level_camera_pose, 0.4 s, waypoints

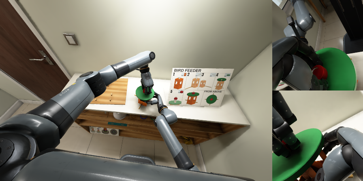R 94 611 416, -79 39 47, 51 -1 86, 65, tips 17 6 124, 27 87 125, 6 88 124, -16 82 121. L 65 543 432, 0 100 0, -40 0 92, 28, tips 18 -24 124, 25 -68 125, 6 -68 125, -14 -43 56. Head 7 52. Camera 692, 0 78 62, 100 0 0
R524653354421539547551499586065t500500500i500500500m500500500r500500500 L516636358500600500460500592028t500500500i500500500m500500500r500500500 E500500

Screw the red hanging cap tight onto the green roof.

R524653354421539547551500586050t499518499i501490500m500492499r500497500 L517636358500600500460500592051t499513499i501486499m500487499r500501505
